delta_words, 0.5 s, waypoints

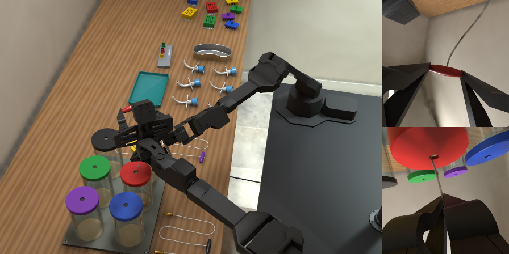R -150 1009 886, -88 33 -33, 35 0 -94, 0. L -142 814 883, -41 2 91, -91 3 -41, 49. Camera 1241, 1 71 71, 100 -1 0

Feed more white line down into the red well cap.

R right 1 down 47 tipaway 1 ccw 1 tipright 1 L down 34 tipnear 2 tipright 1 close 10
